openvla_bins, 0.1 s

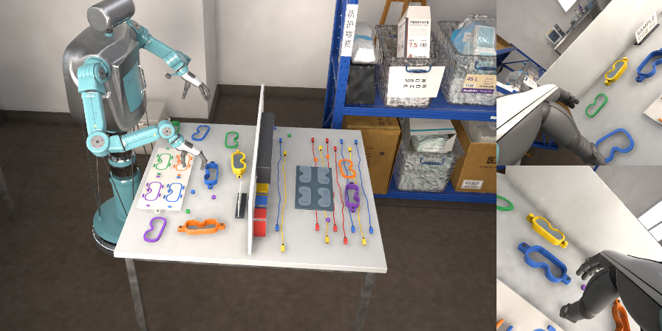R -245 -1 2274, -2 80 60, 100 6 -6, 64, tips 15 7 124, 21 86 126, 4 86 125. L -263 -336 2528, -1 80 60, -99 -10 12, 96, tips 15 12 123, 21 -106 124, 4 -106 125. Base. Camera 1483, 1 -80 -60

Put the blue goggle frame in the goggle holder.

143 128 143 128 125 126 154 128 134 128 128 124 128 128 125 128 128 128 128 128 128 128 255 128 128 128 128 128 128 128 128 128 128 128 128
